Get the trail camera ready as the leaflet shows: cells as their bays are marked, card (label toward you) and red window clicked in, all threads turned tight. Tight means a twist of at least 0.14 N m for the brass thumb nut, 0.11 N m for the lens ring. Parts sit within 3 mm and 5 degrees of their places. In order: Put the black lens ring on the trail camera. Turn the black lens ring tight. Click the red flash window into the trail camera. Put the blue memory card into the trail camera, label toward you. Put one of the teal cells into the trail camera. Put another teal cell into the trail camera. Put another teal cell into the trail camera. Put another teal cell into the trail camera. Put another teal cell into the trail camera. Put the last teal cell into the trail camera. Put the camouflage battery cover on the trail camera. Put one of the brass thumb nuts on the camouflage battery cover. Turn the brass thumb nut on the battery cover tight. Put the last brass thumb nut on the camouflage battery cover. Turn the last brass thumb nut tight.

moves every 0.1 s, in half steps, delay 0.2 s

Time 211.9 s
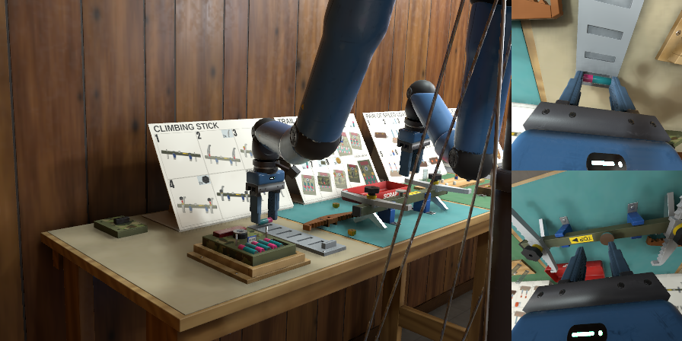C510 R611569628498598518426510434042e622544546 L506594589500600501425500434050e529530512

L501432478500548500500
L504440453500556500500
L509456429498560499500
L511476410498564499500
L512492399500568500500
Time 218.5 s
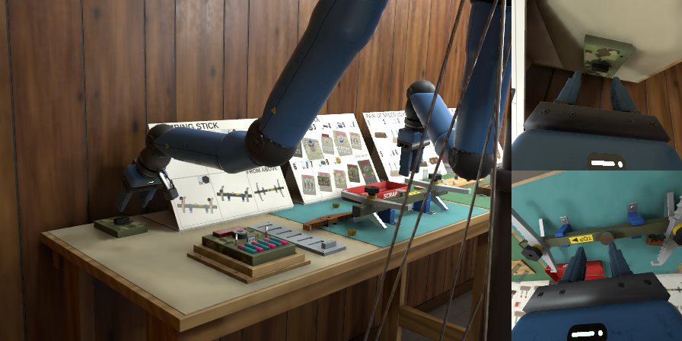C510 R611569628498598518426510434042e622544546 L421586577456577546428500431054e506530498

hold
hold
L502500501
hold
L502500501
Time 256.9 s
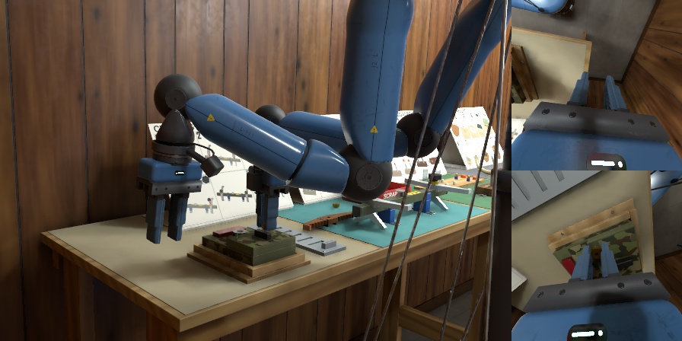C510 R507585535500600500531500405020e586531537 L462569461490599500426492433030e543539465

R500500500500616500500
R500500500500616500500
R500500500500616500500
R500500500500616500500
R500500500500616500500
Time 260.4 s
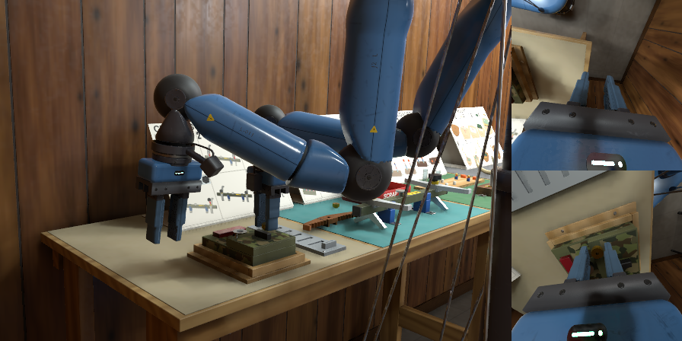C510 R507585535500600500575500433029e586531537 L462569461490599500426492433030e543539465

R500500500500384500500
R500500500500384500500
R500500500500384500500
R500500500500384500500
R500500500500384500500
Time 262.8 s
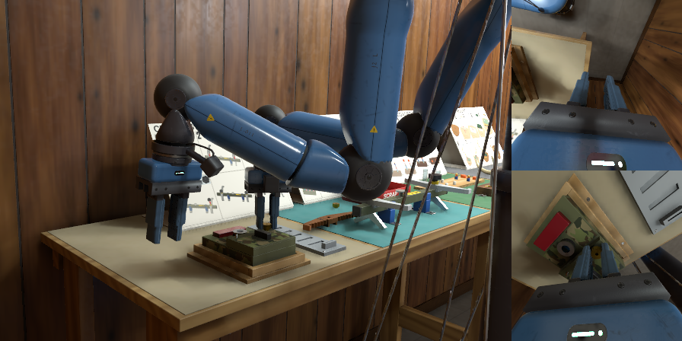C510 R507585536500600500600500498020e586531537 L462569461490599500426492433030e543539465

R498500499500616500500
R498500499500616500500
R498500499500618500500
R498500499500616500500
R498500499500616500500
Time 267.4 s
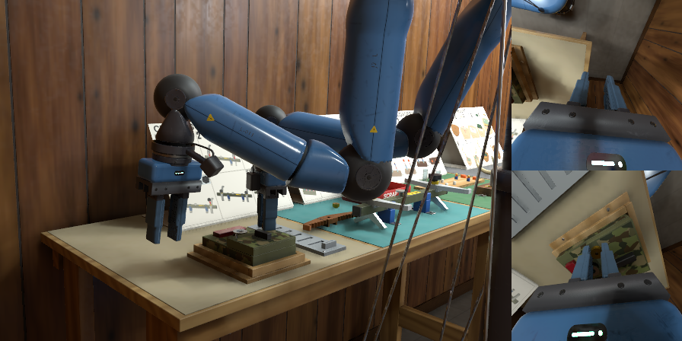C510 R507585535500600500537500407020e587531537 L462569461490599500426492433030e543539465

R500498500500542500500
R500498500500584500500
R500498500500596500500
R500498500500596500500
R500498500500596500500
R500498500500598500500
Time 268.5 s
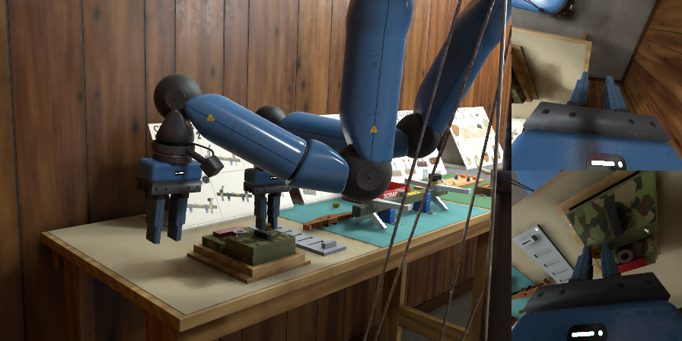C510 R507585535500600500405500468020e586531537 L462569461490599500426492433030e543539465

R500498500500584500500
R500498500500574500500
R500498500500566500500
R500498500500560500500
R500498500500552500500
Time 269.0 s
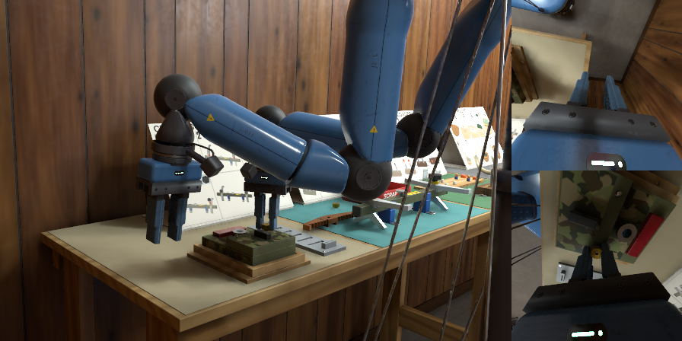C510 R507585535500600500410500543020e586531537 L462569461490599500427492433030e543539465

R497498501500542500500
R497498501500534500500
R497498501500520500500
hold
hold
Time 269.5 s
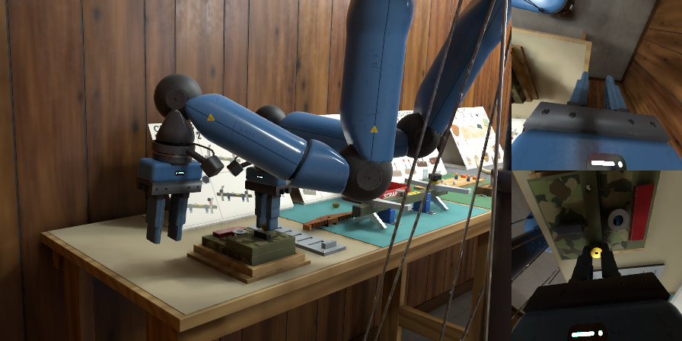C510 R507585535501600500430501571019e586531537 L463569461490599500427492433030e543539465

R497498501501520503500
R497498501501536503500
R497498501500528500500
hold
hold
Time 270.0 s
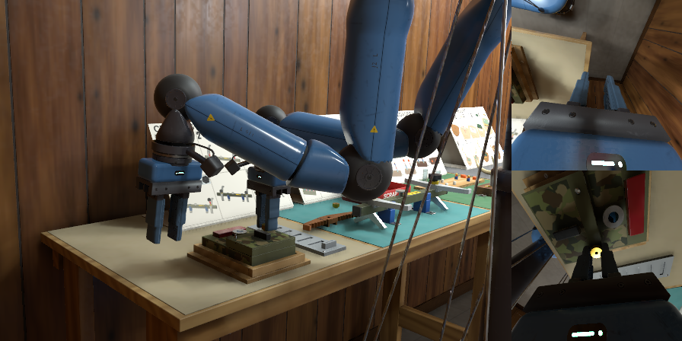C510 R507585535501600500443501582020e586531537 L462569461490599500427492433030e543539465

R498498504502520501500
R498498504502536501500
R497498501499526502500
R497500501499510502500
hold
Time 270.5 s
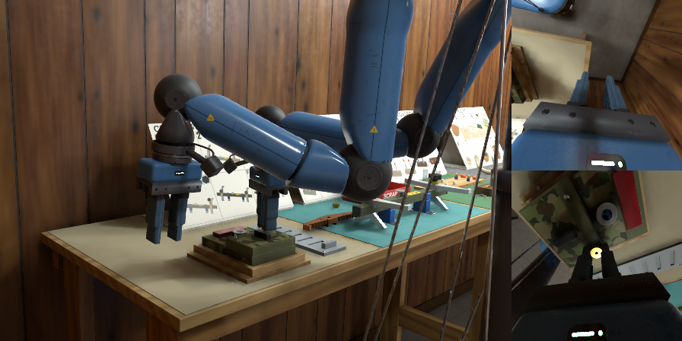C510 R507585535500600500458500591020e586531537 L462569461490599500427492433030e543539465

hold
R499500502500520500500
R499500502500536500500
R499500502500526500500
hold
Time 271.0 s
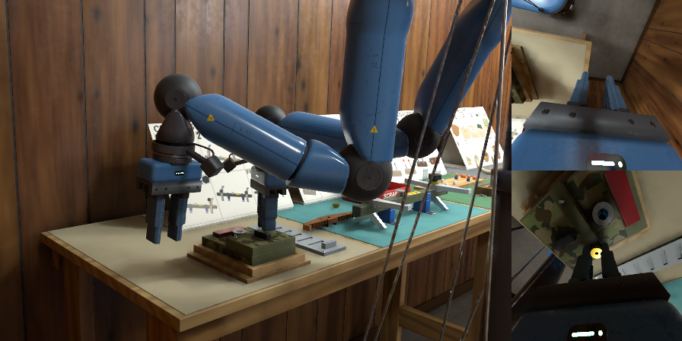C510 R507585535500600499472501596020e586531537 L462569461490599500427492433030e543539465

hold
R499500502502500501510
hold
hold
hold
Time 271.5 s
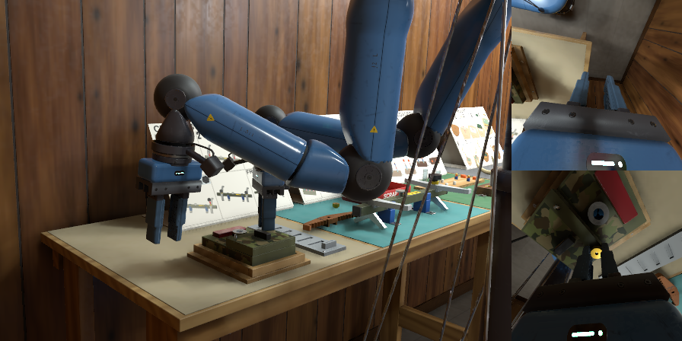C510 R507585535500600500476500597019e586531537 L462569461490599500426492433030e543539465

hold
hold
hold
hold
hold
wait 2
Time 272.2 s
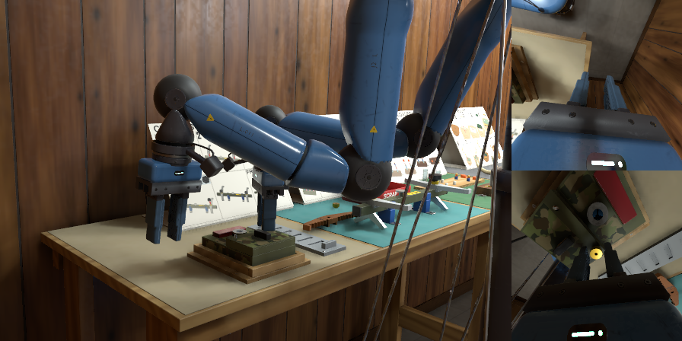C510 R507585535500600500476500597029e586531537 L462569461490599500426492433030e543539465

hold
R502494501
R504482502500496500513
R507456512500472500500
R513434528500446500500
R525440551500438500500
R533458571501440498500
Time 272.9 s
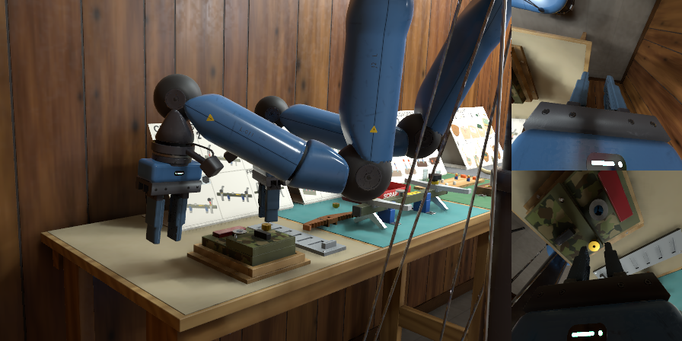C510 R508576538499600500456500590042e587532538 L462569461490599500426493433030e543539465

R539474582502440501500
R542486590503442504500
R545494598503440504500
R548500604504434502500
R552502606504432500500
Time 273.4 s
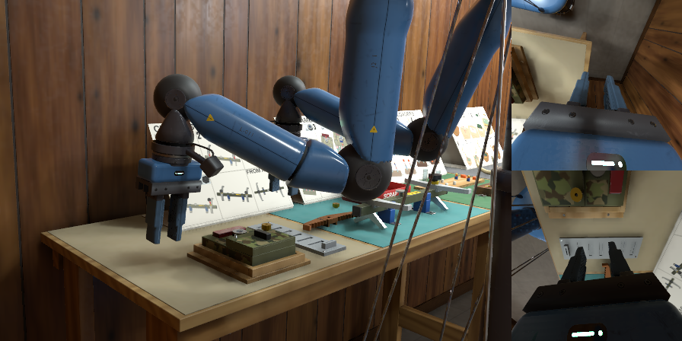C510 R519569562497600500414497551042e595534544 L462569461490599500426493433030e543539465

R553500609505434498500
R552500611505434498500
R552500611505432498500
R552500611504432495500
R553500609503432495500
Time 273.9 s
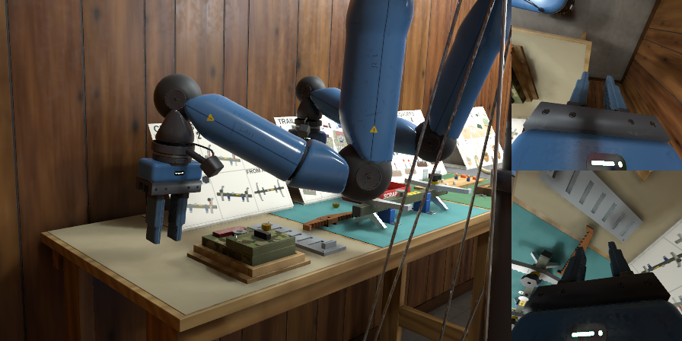C510 R534569592496600501401496488042e601535551 L462569461490599500426493433030e543539465

R553500609501432494500
R553500609500430496500
R552500611500430496500
R552500611502428496500
R552500611501426498500
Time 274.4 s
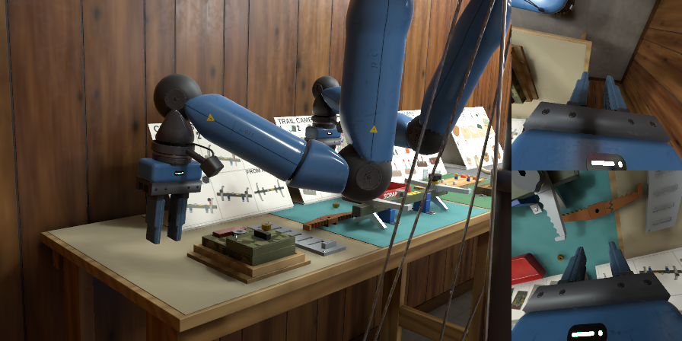C510 R549569622499600499430499429042e600532564 L462569461490599500426493433030e543539465

R552502606501426498500
R546516595503430499500
R536536579502432501500
R523558550502432501500
R510572525503438499500
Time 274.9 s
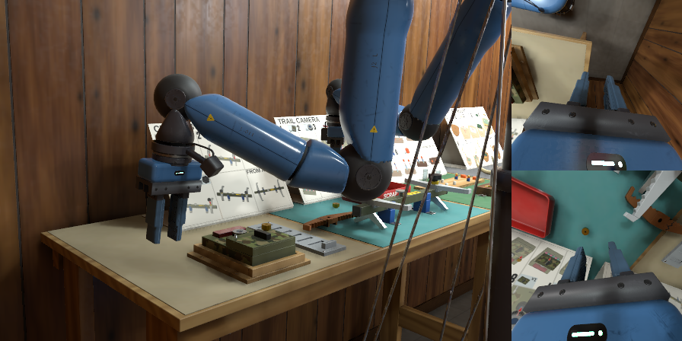C510 R562573648500600499491499400042e600525579 L462569462490599500426492433030e543539465

R502566510503462499500
R499554502502486501500
R500546500
R500538500
R500526500
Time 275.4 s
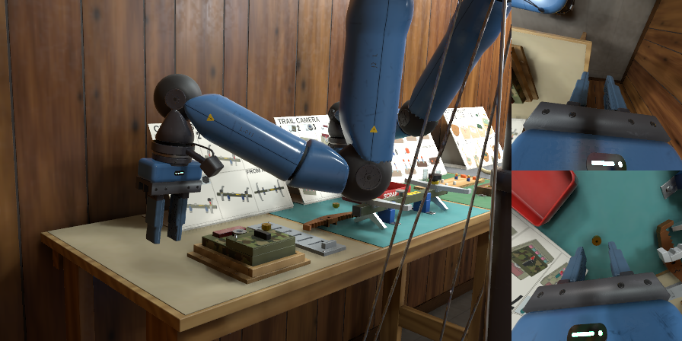C510 R563590652500600500522500402042e600524581 L462569461490599500426492433030e543539465

R500518500
R498510499
R498502499
hold
hold
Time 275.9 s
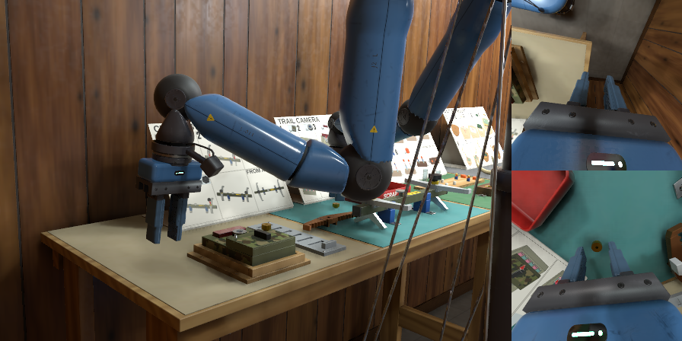C510 R563594652500600500521500402042e600524582 L462569461490599500426492433030e543539465

R500516500
R500530500
R500528500
R500518500
R500510500
hold
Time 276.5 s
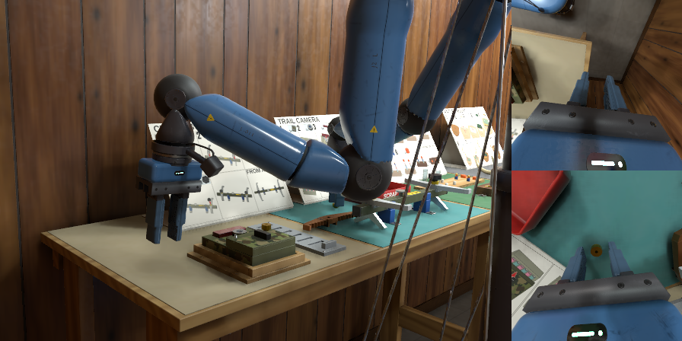C510 R563600652500600500521500402042e599523583 L462569461490599500426492433030e543539465

hold
R500498500500500500460
R501500498500500500460
R500500500500500500460
hold
R500498500500500500462
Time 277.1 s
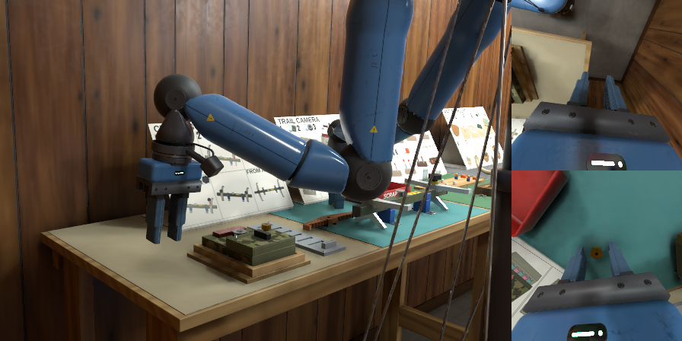C510 R563601652500600500521500402038e599523583 L462569461490599500426492433030e543539465

hold
hold
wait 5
R500488500
R500474500
R500460500
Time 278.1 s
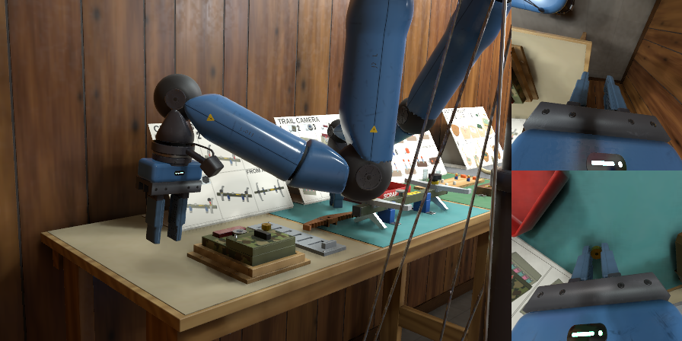C510 R563600652500600500521500402020e599523583 L462569461490599500427492433030e543539465

R500448500
R500432500
R501420498498498499500
R497416492498488499500
R492420483498478499500
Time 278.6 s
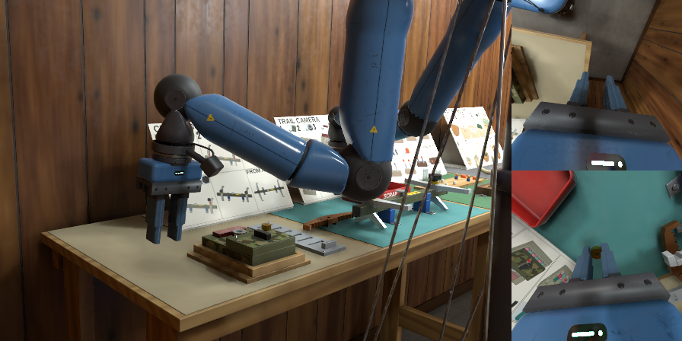C510 R563586652500600500522500402020e600525581 L462569461490599500427492433030e543539465

R478436461500468500500
R463454437500460500500
R454478414499452497500
R447494402498444499500
R444500399500442500500
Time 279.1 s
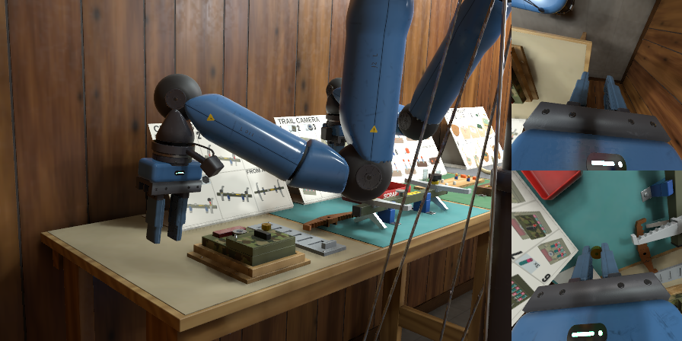C510 R557568641500600501548501412020e599528573 L462569462490599500427492433030e543539465

R444500399500440500500
R445500397501440503500
R442500398501440503500
R442502398501438503500
R445502397501436503500
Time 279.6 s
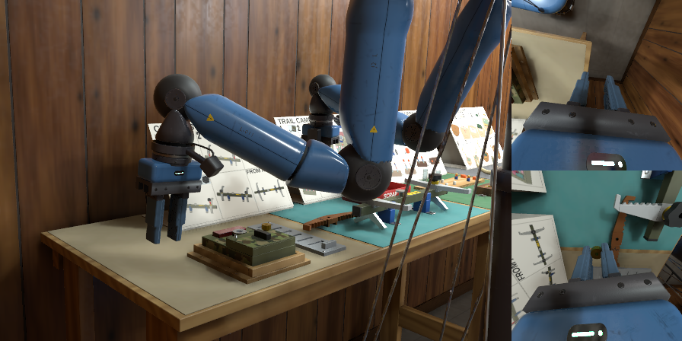C510 R541568613499600502588501452020e598533559 L462569461490599500426492433030e543539465

R444500399501438503500
R444500399500438500500
R444500399498436499500
R443498396498436499500
R443498396499438497500
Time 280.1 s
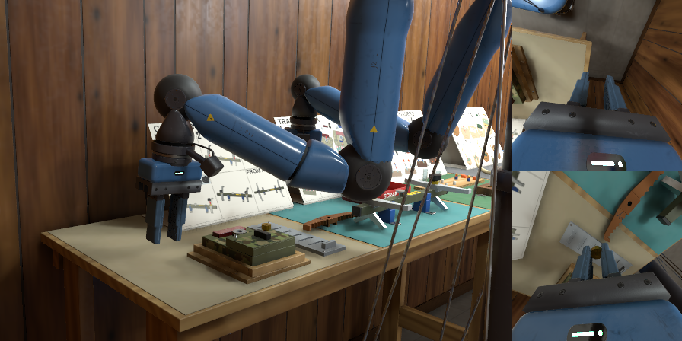C510 R526568584498600502599502511020e595534550 L462569461490599500427492433030e543539465

R445500397499440497500
R444500399499440497500
R446500399499440497500
R446498399498442499500
R446500404497446501500
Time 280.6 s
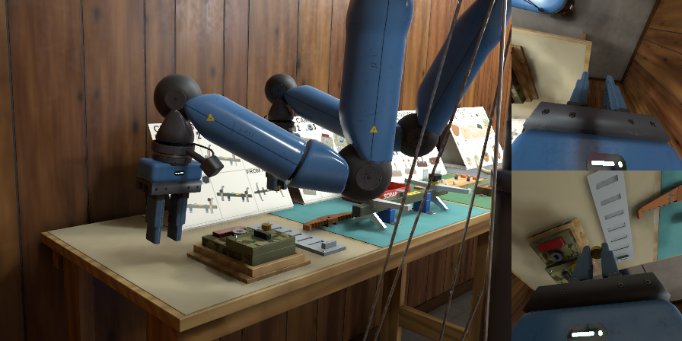C510 R510568556500600501575499566020e585530542 L462569461490599500427492433030e543539465

R449504410497452501500
R453508416499454502500
R457520422499456502500
R462532429500460500500
R473544450500468500500
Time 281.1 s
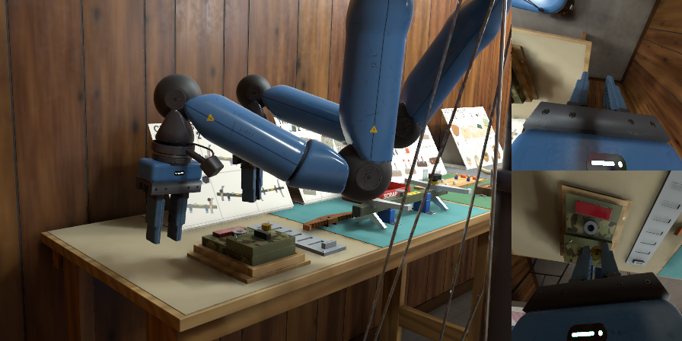C510 R496570530500600500535500594020e573524534 L462569461490599500427492433030e543539465

R484548473499478502500
R493530490
R500508500499498502500
R501500503
hold
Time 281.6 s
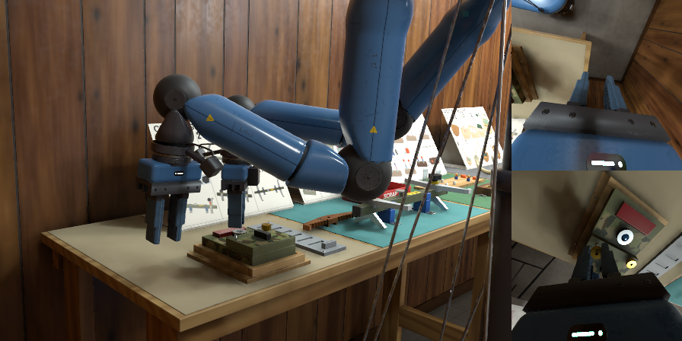C510 R490580520500600500514500599020e570522531 L462569461490599500426492433030e543539465

hold
hold
hold
R499500502
hold
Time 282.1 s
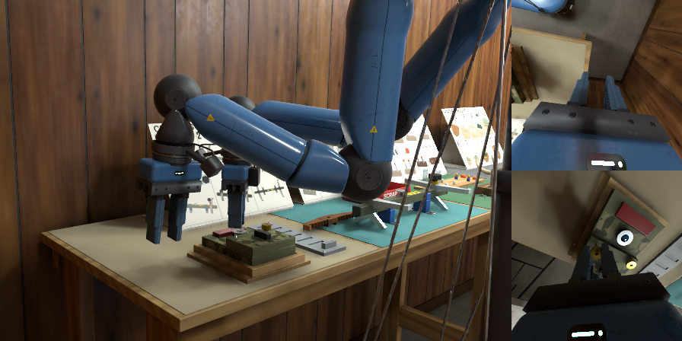C510 R490580521500600500514500599020e570522531 L462569461490599500426492433030e543539465

hold
hold
R501506498
R501512498
R501516498
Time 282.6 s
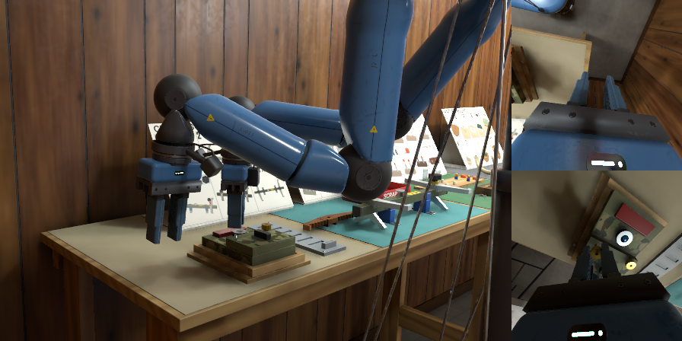C510 R490580521500600500514500599020e570521531 L462569461490599500426492433030e543539465

R501516498
R500514500
R500510500
hold
hold
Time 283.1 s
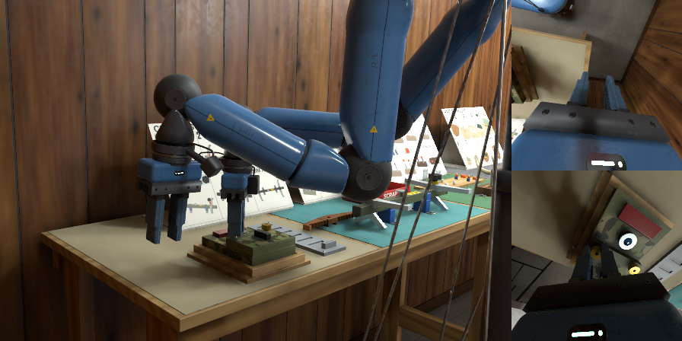C510 R490584520500600500514500599020e569521531 L462569461490599500426492433030e543539465

R500500500500548500500
R500500500500598500500
R500500500500614500500
R500500500500616500500
R500500500500616500500
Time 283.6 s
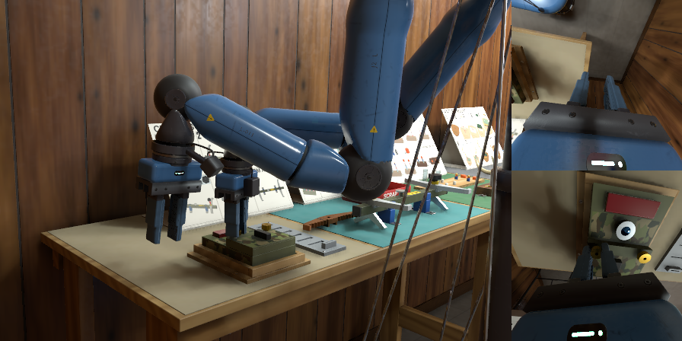C510 R490584520500600500567500574020e569521531 L462569461490599500426492433030e543539465

R500500500500614500500
R500500500500616500500
R500500500500616500500
R500500500500616500500
R500500500500614500500
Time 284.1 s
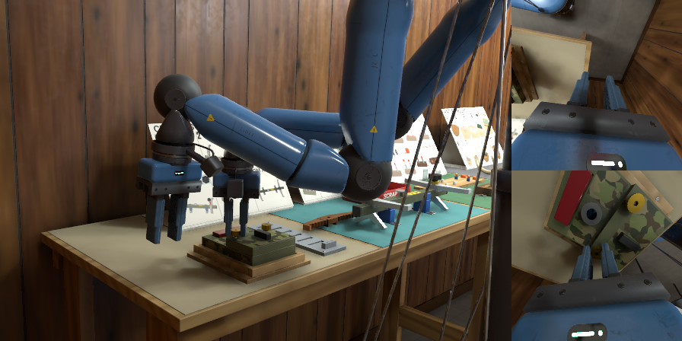C510 R490584520500600500596500473020e569521531 L462569461490599500427492433030e543539465

R500500500500614500500
R500500500500616500500
R501500498500616500500
R501500498500616500500
R500500500500616500500
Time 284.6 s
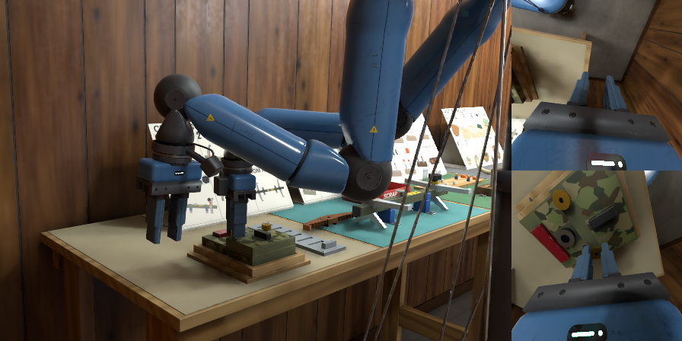C510 R490584520500600500518500402020e569521531 L462569461490599500426492433030e543539465

R500500500500614500500
R500500500500616500500
R500500500500616500500
R500500500500616500500
R500500500500616500500
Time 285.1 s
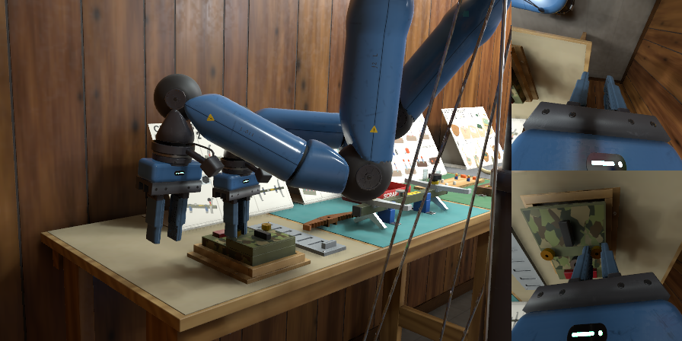C510 R490584520500600500420500440020e569521531 L462569461490599500426492433030e543539465

R500500500500614500500
R498500499500614500500
R498500499500616500500
R500500500500616500500
R500500500500616500500
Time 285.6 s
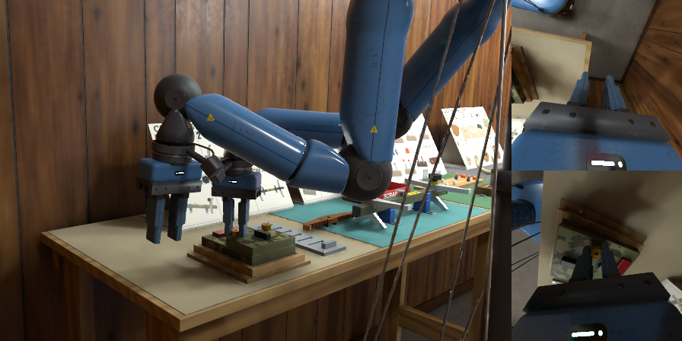C510 R490584520500600500411500546020e569521531 L462569461490599500427492433030e543539465

R500500500500608500510
R500500500500566500509
R500500500500522500500
hold
R500500500500492500500
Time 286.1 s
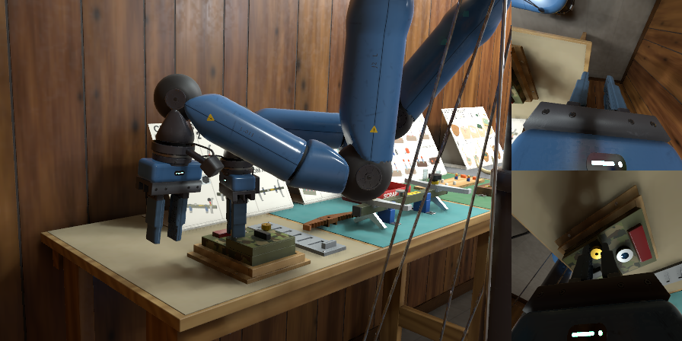C510 R490585520500600500466500594029e569521531 L462569461490599500427492433030e543539465

R500500500500450500500
R500500500500406500500
R500500500500388500500
R502498501500384500500
R502498501500384500500
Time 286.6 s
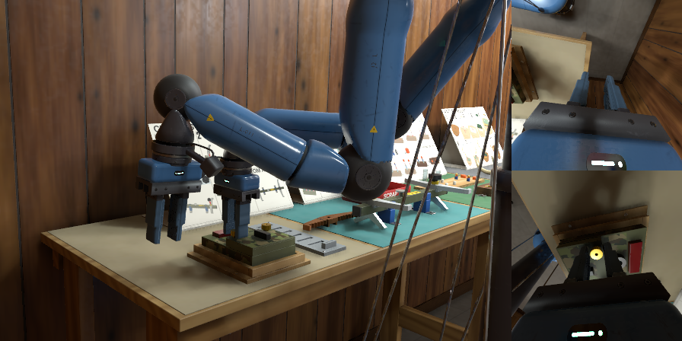C510 R490585520500600500419500558029e569521531 L462569461490599500426492433030e543539465

R500500500500384500500
R500500500500384500500
R500498500500384500500
R500500500500384500500
R500500500500384500500
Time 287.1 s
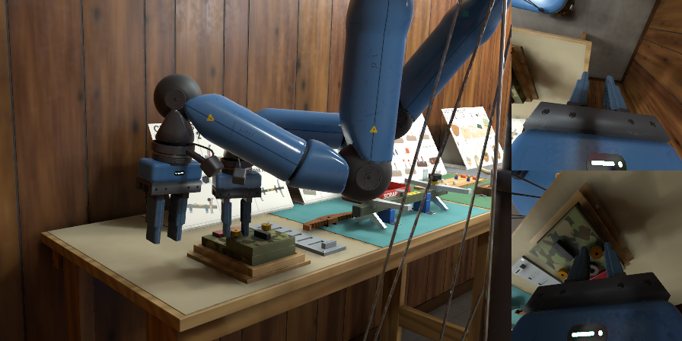C510 R490584520500600500412500452029e569521531 L462569461490599500426492433030e543539465

R500498500500384500500
R500498500500384500500
R500500500500384500500
R500500500500384500500
R502500501500384500500
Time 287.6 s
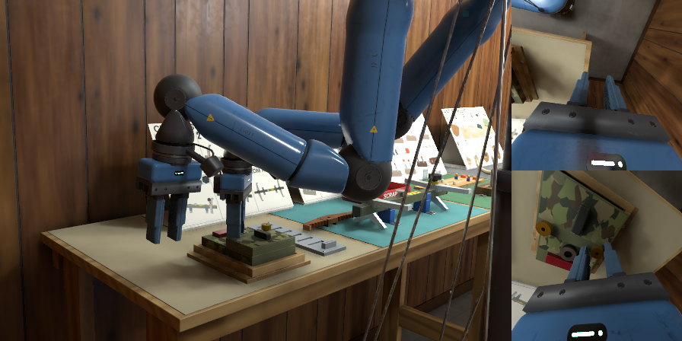C510 R490584520500600500505500400029e569521531 L462569461490599500426492433030e543539465

R502500501500384500500
R501498498500384500500
R501498498500384500500
R500500500502384501500
R500500500502384501500
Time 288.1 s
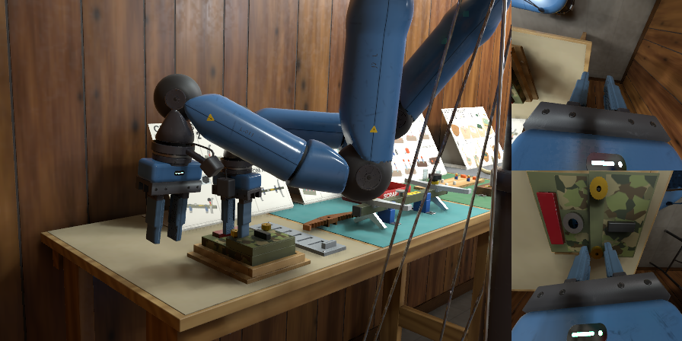C510 R490584520501600500592499461029e569521531 L462569461490599500426492433030e543539465

R500500500500384500500
R500498500500384500500
R500498500500384500500
R500500500500384500500
R500500500500384500500
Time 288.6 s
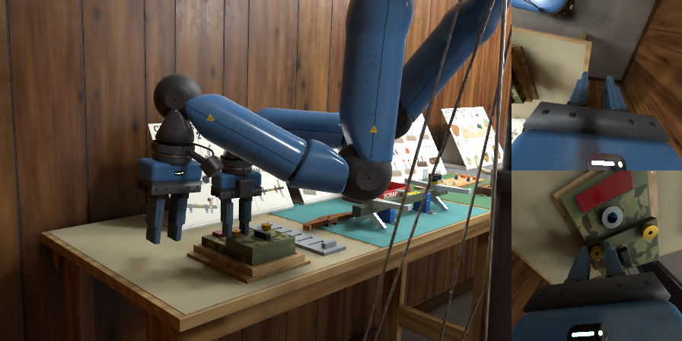C510 R490584520500600500575500566029e569521531 L462569461490599500426492433030e543539465

R502500501500392500487
R502498501500432500500
hold
R500500500
R500500500500500500500
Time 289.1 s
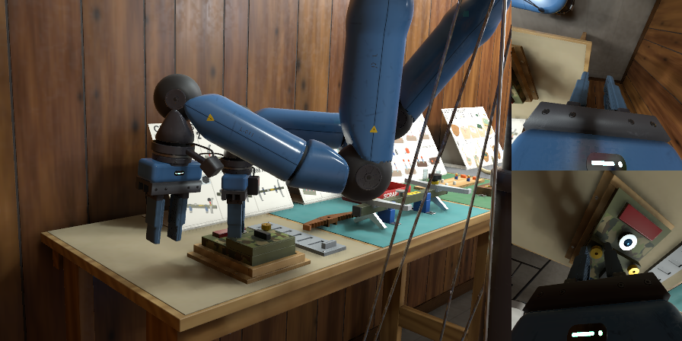C510 R490584520500600500510500600021e569521531 L462569461490599500427492433030e543539465

hold
R500500500500500500494
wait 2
R500500500500550500500
R500500500500600500500
R500500500500614500500
